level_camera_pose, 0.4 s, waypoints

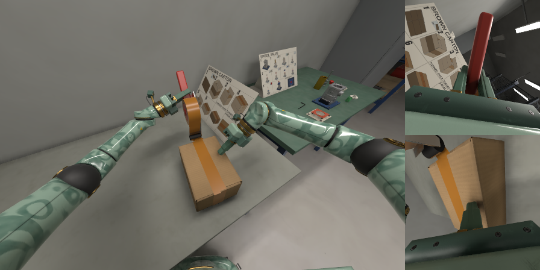R 77 442 336, -61 76 -23, 71 65 27, 0. L -68 298 547, 79 -23 57, 21 -77 -61, 22. Base. Head -3 46. Camera 570, 0 72 70, 100 0 0
R519611334439576477571565527000 L483574387579477557521423439022 B500500500 E500500

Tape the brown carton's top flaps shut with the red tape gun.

R519613334440577477572564527000 L482578389579479558519419444000
